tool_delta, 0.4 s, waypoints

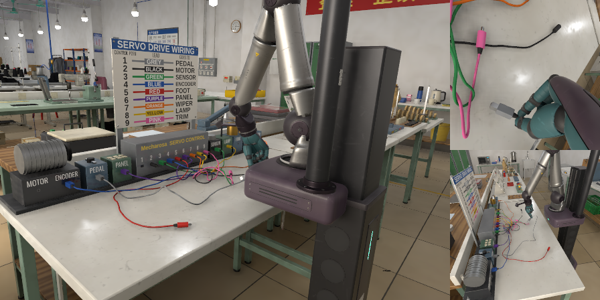R 115 345 1060, 7 89 -45, 51 36 78, 0, tips 15 38 125, 16 53 126, 6 44 66, -10 42 58, -22 40 53. Base. Camera 403, 1 25 97, 100 -4 0

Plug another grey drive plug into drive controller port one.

R498507502527509510500t501511497i502489497m500500500r500500501l500500500
